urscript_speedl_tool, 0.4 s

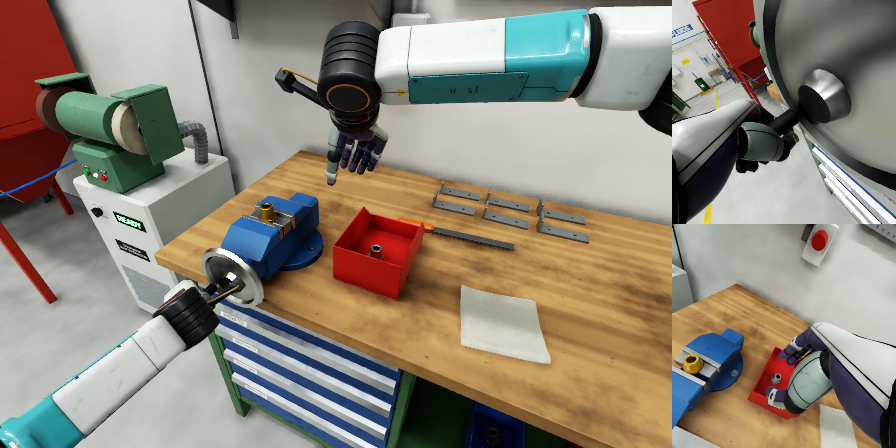R 8 259 514, -23 97 11, 44 0 90, 45, tips 15 17 122, 21 78 123, 4 78 123, -12 78 120, -27 80 107. L -278 561 460, 7 94 34, 74 18 -64, 0, tips 34 -64 103, 18 -33 76, 5 -29 74, -8 -26 69, -19 -28 64. Camera 1446, 0 59 81, 100 0 0

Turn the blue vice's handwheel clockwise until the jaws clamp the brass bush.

speedl(in_tool([-0.001, 0.000, -0.001, 0.00, 0.00, 0.00]), a=5) # right
rq_move(131) # right
set_thumb([0.000, 0.000, 0.000]) # right
set_index([0.000, 0.000, 0.000]) # right
set_middle([0.000, 0.000, 0.000]) # right
set_ring([0.000, 0.000, 0.000]) # right
set_little([0.000, 0.000, 0.000]) # right
speedl(in_tool([0.002, -0.011, -0.017, 0.00, 0.00, 0.00]), a=5) # left
rq_move(255) # left
set_thumb([0.001, -0.004, -0.004]) # left
set_index([0.001, 0.001, -0.003]) # left
set_middle([0.000, 0.000, 0.000]) # left
set_ring([0.000, 0.000, 0.000]) # left
set_little([0.000, 0.000, 0.000]) # left
